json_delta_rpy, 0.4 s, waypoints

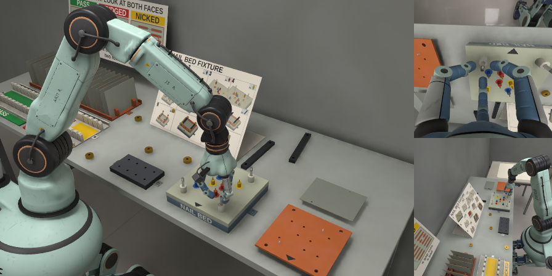R 200 -423 102, -1 -6 -100, 48 87 -5, 31, tips 0 -23 146, 21 12 146, -20 12 147. Base. Camera -471 -911 853, 65 51 -56, 60 -80 -4

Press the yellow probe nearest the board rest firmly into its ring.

{"arm": {"position": {"x": -1.0, "y": -0.2, "z": 25.5}, "rotation": {"roll": 0.1, "pitch": 0.0, "yaw": -0.1}, "thumb": {"thumb_x": 0.0, "thumb_y": -0.4, "thumb_z": -0.1}, "index": {"index_x": 0.1, "index_y": 0.1, "index_z": -0.1}, "middle": {"middle_x": 0.1, "middle_y": -0.2, "middle_z": 0.0}}}
